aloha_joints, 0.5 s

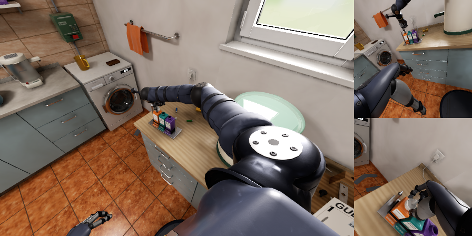R joints 69 36 -91 53 44 -68 102, 679 -419 162, 7 2 -100, 39 -92 1, 11, tips 5 28 125, 25 65 125, 7 43 70, -10 40 63, -22 40 56. L joints -21 14 0 126 53 -80 -33, 303 121 146, -18 -29 -94, -66 74 -10, 96, tips 15 12 123, 21 -106 124, 4 -106 125, -13 -107 122, -28 -104 102. Torso joints 925. Base. Head -44 47. Camera 108 -55 776, 49 -47 -73, -69 -72 0
[-0.362, 0.246, -0.006, 2.195, 0.928, -1.388, -0.569, 1.00, 0.015, 0.012, 0.123, 0.021, -0.106, 0.124, 0.004, -0.106, 0.125, -0.013, -0.107, 0.122, -0.028, -0.104, 0.102, 1.205, 0.632, -1.582, 0.926, 0.762, -1.182, 1.779, 0.12, 0.005, 0.028, 0.125, 0.025, 0.065, 0.125, 0.007, 0.043, 0.070, -0.010, 0.040, 0.063, -0.022, 0.040, 0.056, 0.925, 0.000, 0.000, 0.000, -0.766, 0.821]

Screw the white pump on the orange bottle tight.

[-0.363, 0.247, -0.006, 2.196, 0.928, -1.388, -0.569, 1.00, 0.015, 0.012, 0.123, 0.021, -0.106, 0.124, 0.004, -0.106, 0.125, -0.013, -0.107, 0.122, -0.028, -0.104, 0.102, 1.206, 0.633, -1.582, 0.928, 0.763, -1.183, 1.779, 0.01, 0.015, 0.025, 0.124, 0.014, 0.069, 0.125, 0.007, 0.043, 0.070, -0.010, 0.040, 0.063, -0.021, 0.040, 0.057, 0.925, 0.000, 0.000, 0.000, -0.766, 0.821]
